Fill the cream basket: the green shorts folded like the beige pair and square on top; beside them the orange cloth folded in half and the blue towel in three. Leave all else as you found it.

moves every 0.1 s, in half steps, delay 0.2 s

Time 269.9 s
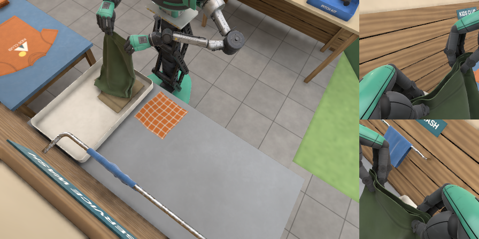C566 R425701464497593463482463409000t516545622i519560626m503558625r487551621l472553609e410724562 L447706445437576518575552541000t516463625i521447626m502450627r488453621l472451610e580692444

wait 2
R500502500 L500502500
R500506500 L500506500
R497512500502500499500 L500510500500498497500
R497518500502500496500 L500516500500496494500
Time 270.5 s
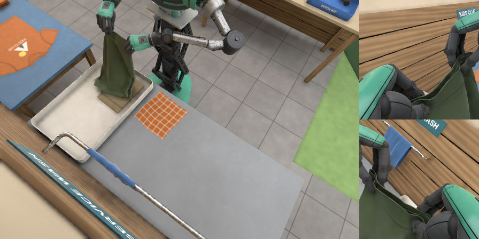C566 R425701464497593463482463409000t516545622i519560626m503558625r487551621l472553609e410724562 L447707445437576518575552541000t516463625i521447626m502450627r488453621l472451610e580692444

R496524498 L500520500500496494500
R496528498502498496500 L498526501500496494500
R495534497500498494500 L498528501500496494500
R495536497500498494500 L498530501501494492500
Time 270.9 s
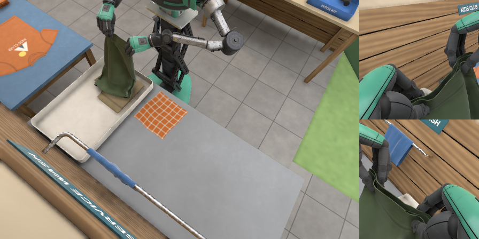C566 R424705463499593463481464409000t516545622i519560626m503558625r487551621l472553609e411725564 L447710445439577517575550543000t516463626i521447626m502450627r488453621l472451610e579694445

R495540497500500494500 L500532500501494492500
R495540497500500494500 L500534500501494492500
R493542495502498493500 L498534501501494492500
R493540495502498493500 L498534501499494490500
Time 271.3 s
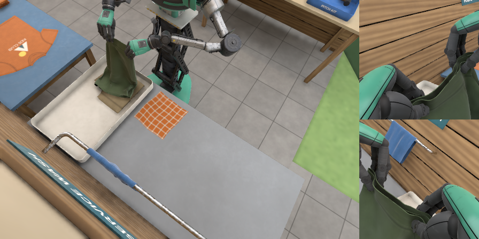C566 R423714463504593464480465408000t516545622i519560626m503558625r487551621l472553609e414727571 L446718445443581515576545546000t515463626i521447626m502450627r488453621l472451610e577699446

R495540497500498494500 L498532501498496491500
R495538497500498494500 L498532501499496493500
R495536497502498496500 L500530500501494492500
R495532497502500496500 L500526500502494493500
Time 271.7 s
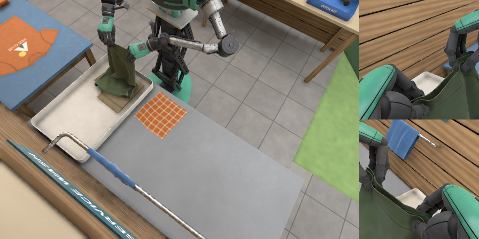C566 R422722462508593465480467408000t516545622i519560626m503558625r487551621l472553609e415728574 L446724445447584513577541548000t515463626i521447626m502450627r488453621l472451610e576702447

R497528497502500496500 L500522500500496494500
R497522497502500496500 L498518501499498496500
R499514498500500497500 L500512500499498496500
R497510500 L500508500
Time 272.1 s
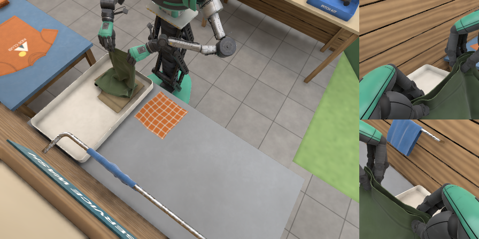C566 R421729461511593466480468407000t516545622i519560626m503558625r487551621l472553609e417729576 L446730445451586512577537551000t515463626i521447626m502450627r488453621l472451610e574705448

hold
hold
hold
hold
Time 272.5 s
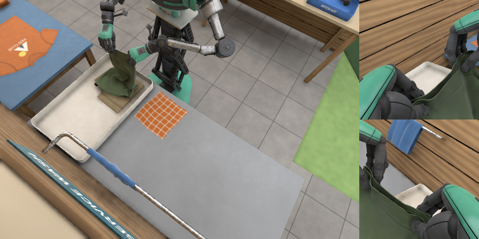C566 R421731461513593466479469407000t516545622i519560626m503558625r487551621l472553609e417729577 L446732445452587511578536552000t515463626i521447626m502450627r488453621l472451610e573706448

hold
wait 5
R497500497502500499500 L496500495502500499500
R495502491 L494502490
R490504485503500497500 L488502484503498497500
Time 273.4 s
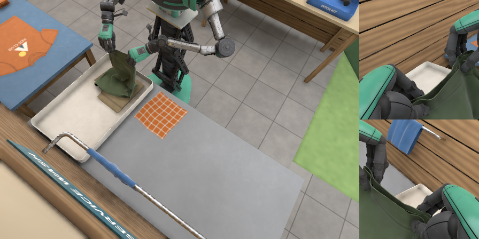C566 R421731461513593466479469407000t516545622i519560626m503558625r487551621l472553609e417729577 L446732445453587511578536552000t515463626i521447626m502450627r488453621l472451610e573706448

R484506479503502497500 L484504479503498495500
R481506472505502496500 L481506472503498495500
R478510469506502495500 L477506467505498493500
R475510466506502495500 L474508464505498493500
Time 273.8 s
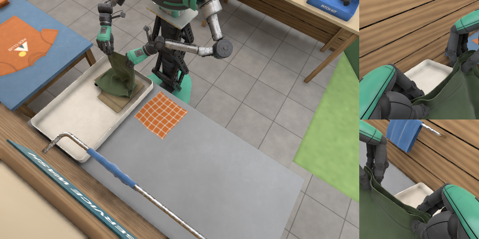C566 R418732457514594468478471407000t516545622i519560626m503558625r487551621l472553609e416729574 L443733442455588512578533553000t515463626i521447626m502450627r488453621l472451610e570707447

R474512464506504495500 L473508463505498493500
R475512463505504496500 L473510463505498493500e464498483
R475512466505502496500 L474510464505498493500e467496484
R478514469506502495500 L478510469505498493500
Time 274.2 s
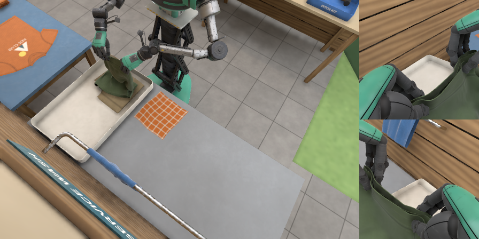C566 R412735449518594472475477406000t516545622i519560626m503558625r487551621l472553609e414728564 L437736433460590515579526555000t515463626i521447626m502450627r488453621l472451610e561707443

R481514472506504495500 L481512472505496493500
R482518476505504496500 L480514475505498496500
R483520478503504497500 L482520476503498497500
R484528479504504499500 L483526478505498496500
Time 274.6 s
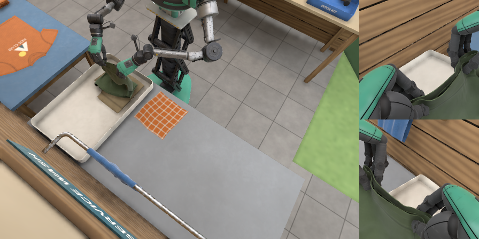C566 R409738444520595475473481406000t516545622i519560626m503558625r487551621l472553609e414727558 L433738428463591517579521557000t515463626i521447626m502450627r488453621l472451610e556707442

R484532479504504499500 L485532476505498496500
R483540478506504498500 L483538478505498496500
R483542478506504498500 L483542478505498496500
R486544478506504498500 L483544478505498496500
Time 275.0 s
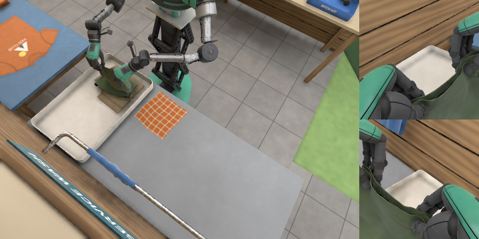C566 R404746439522595478469486406000t516545622i519560626m503558625r487551621l472553609e414726553 L429745422466592520579517559000t515463626i521447626m502450627r488453621l472451610e549709442

R484546479506504498500 L484546479505498496500
R486544481503504497500 L486546481505498496500
R487544482503504497500 L486544481504498499500
R488542484504504499500 L487540482503498497500
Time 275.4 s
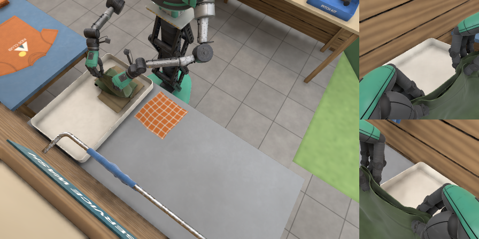C566 R401754435523595481467490406000t516545622i519560626m503558625r487551621l472553609e415725549 L426754419468592523579513560000t515463626i521447626m502450627r488453621l472451610e545710442

R490536485504502499500 L488538484503498497500
R491532489504502499500 L491532487503498497500
R492526491502502499500 L492528491
R495518494 L495520494
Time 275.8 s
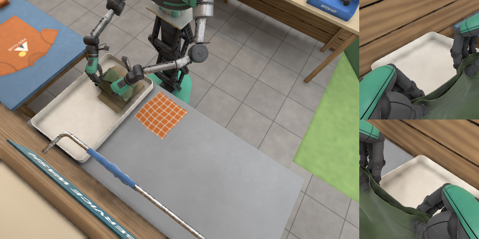C566 R399763432525596484465493407000t516545622i519560626m503558625r487551621l472553609e416724544 L423762415469592525578510561000t515463626i521447626m502450627r488453621l472451610e539712443

R496512495500502500500 L497512497502500499500
hold
L500500500
L500500500
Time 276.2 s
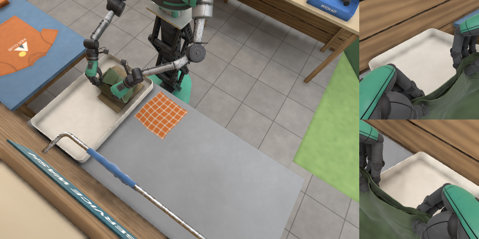C566 R398767430525596484464494407000t516545622i519560626m503558625r487551621l472553609e417724542 L422766414470592526578508561000t515463626i521447626m502450627r488453621l472451610e535713444

hold
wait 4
R501492502 L501492502
R501484504500498500500 L503482503498502501500
R501470504498498501500 L504468505497504503500
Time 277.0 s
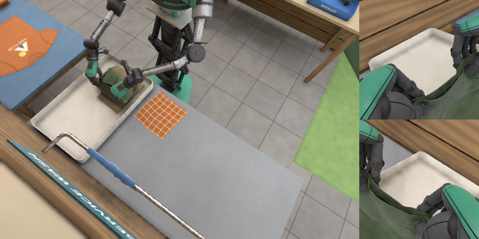C566 R398767430525596484464494407000t516545622i519560626m503558625r487551621l472553609e417724542 L422766414470592526578508562000t515463626i521447626m502450627r488453621l472451610e535713444

R502456506496496501500 L504456507497504503500
R502442509494494502500 L504444510495504504500
R504434510494494502500 L505434509494506505500e522480483
R505424509494494502500 L506424510494508505500
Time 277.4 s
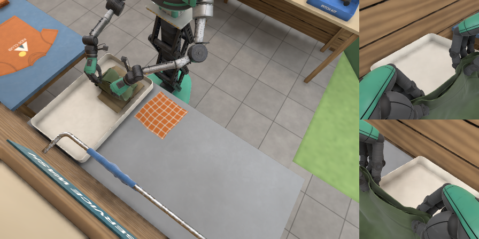C566 R398760431524595483466492406000t516545622i519560626m503558625r487551621l472553609e416724543 L422759415469592525580511560000t515463626i521447626m502450627r488453621l472451610e538712443

R502420509493492504500 L506418510494508505500
R502414509493492504500 L505416512494508505500
R502412509493492504500 L505412512494510505500
R502412509493492504500 L504412510494510505500
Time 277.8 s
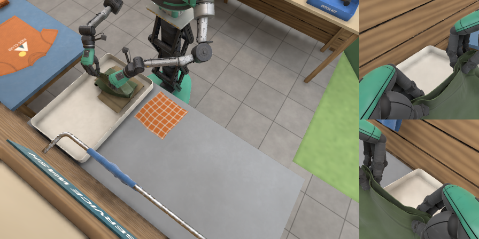C566 R399744433522595479471486405000t516545622i519560626m503558625r487551621l472553609e413723546 L424743417466592522582517555000t515463626i521447626m502450627r488453621l472451610e543708440

R502414509493492504500 L504414510494508505500
R501420507494492502500 L502418506494506505500
R500424503494492502500 L501424504495506504500
R498426501494494502500 L501426502495506504500
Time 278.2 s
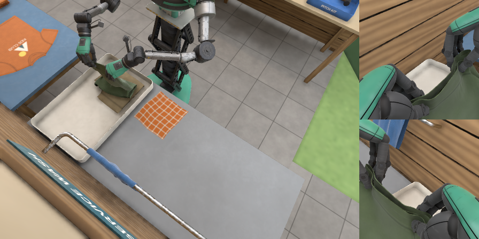C566 R399726434521595475477480405000t516545622i519560626m503557625r487551621l472553609e409720546 L424725419464591520584523549000t515463626i521447626m502450627r488453621l472451610e545703437

R497426500494494502500 L500426500495506504500e498470486
R496422498496492501500 L500424500495506504500
R495420497496490501500 L497420500497506505500
R493420495496492501500 L497420500498506504500
